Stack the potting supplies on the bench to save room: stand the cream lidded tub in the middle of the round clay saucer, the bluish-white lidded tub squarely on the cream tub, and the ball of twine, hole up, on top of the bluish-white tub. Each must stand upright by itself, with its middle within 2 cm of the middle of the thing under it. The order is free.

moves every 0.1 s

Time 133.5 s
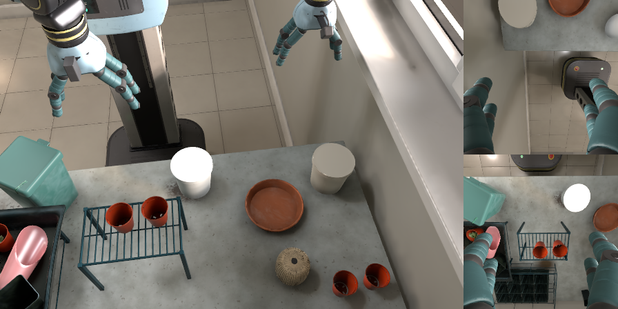C555 R441619369500600500599500514112t519434631i519566631m481566631r481434631e377579410 L542641425500600500401500485112t519566631i519434631m481434631r481566631e533586502

R499500501 L499499501
Lt500502499i500498499m500498499r500502499
Lt500510495i500490495m500490495r500510495
R498499501 Lt500520489i500480489m500480489r500520489
Lt500524484i500475484m500475484r500525484
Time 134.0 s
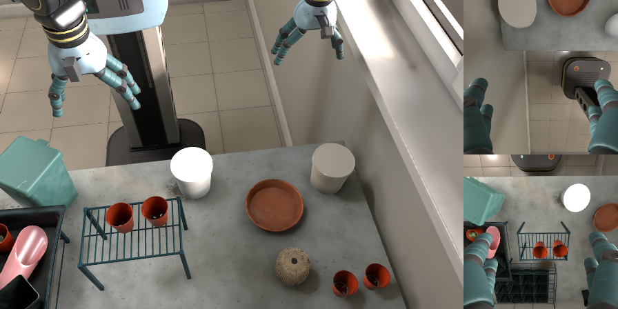C555 R441619369500600500599500514112t519434631i519566631m481566631r481434631e377579410 L542641425500600500401500485112t519575627i519426627m481426627r481574627e534586502

Lt500519486i500479485m500479485r500521485
Lt500511491
hold
hold
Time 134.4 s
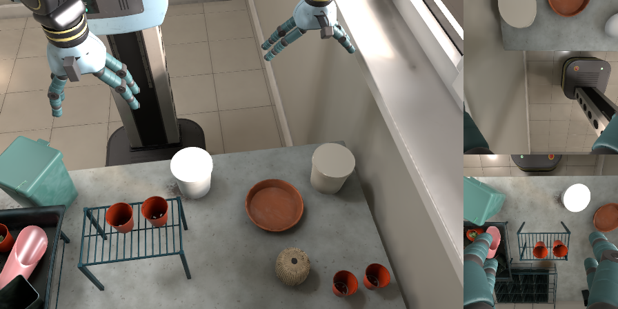C555 R440619369500600500599500514112t519434631i519566631m481566631r481434631e377579410 L542641425500600500401500485112t519594613i519406613m481406613r481594613e534586502

hold
R499502502 L499502501
R499508502e501509500 L499508501e500509499
R499517501e501518500 L499517501e500518499
R498526501e501526499 L498526501e501525499
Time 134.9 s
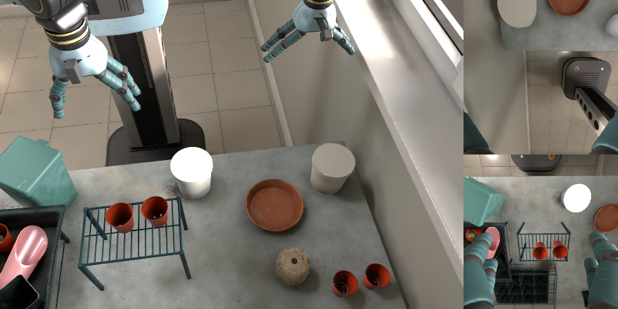C555 R441621369500600500599500514112t519434631i519566631m481566631r481434631e377581409 L542642425500600500401500485112t519595613i519406613m481406613r481594613e534588501

R499532501e500530499 L499532501e501529499
R499533501e499530499 L499532501e501530499
R498531501e500530499 L499530501e501529500
R498528501e501529500 L499528501e500529499
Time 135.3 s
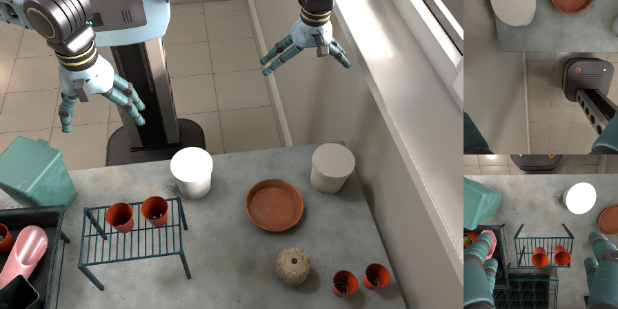C555 R441630369500600500599500514112t519434631i519566631m481566631r481434631e377590409 L542652425500600500401500485112t519595613i519406613m481406613r481594613e534597502

R498528501e501530500 L498527501e500529499
R499527501e502530500 L498527501e500529499
R499525501e503529501 L499524501e500529499
R499519501e504526502 L499519501e500526499
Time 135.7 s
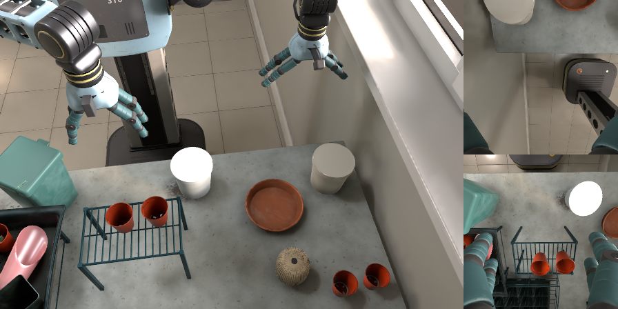C555 R441640369500600500599500514112t519434631i519566631m481566631r481434631e377599409 L541662425500600500401500485112t519595613i519406613m481406613r481594613e534606502

hold
hold
hold
hold
